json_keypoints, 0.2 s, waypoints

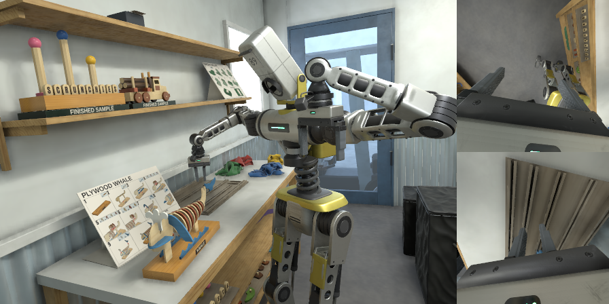R 201 -534 148, -3 -5 -100, 85 -52 0, 26. L 248 328 390, 0 0 -100, 0 -100 0, 110. Base. Camera 845 876 553, -50 -85 -18, -85 52 -9
{"right": {"points": [204.3, -528.3, 267.4, 180.7, -522.3, 147.6, 220.4, -546.5, 147.6]}, "left": {"points": [248.3, 328.0, 510.0, 248.3, 262.8, 390.1, 248.4, 392.8, 389.9]}, "base": [0.0, 0.0, 0.000]}

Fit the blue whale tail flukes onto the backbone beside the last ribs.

{"right": {"points": [170.9, -571.7, 256.5, 149.8, -561.5, 136.5, 186.7, -589.7, 136.6]}, "left": {"points": [248.3, 327.8, 510.0, 248.3, 262.7, 390.0, 248.4, 392.7, 389.9]}}
